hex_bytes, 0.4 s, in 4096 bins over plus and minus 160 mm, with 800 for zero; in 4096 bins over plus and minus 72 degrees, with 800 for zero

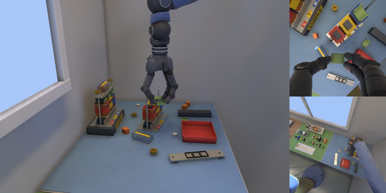R 53 316 856, 0 100 0, 91 0 42, 35, tips 0 -29 176, 15 28 178, -15 28 178. Base. Camera 1322, 0 34 94, 100 1 0

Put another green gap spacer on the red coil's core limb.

95E7DC68A7FE8019CCDE6800800800800800800800800800800800800
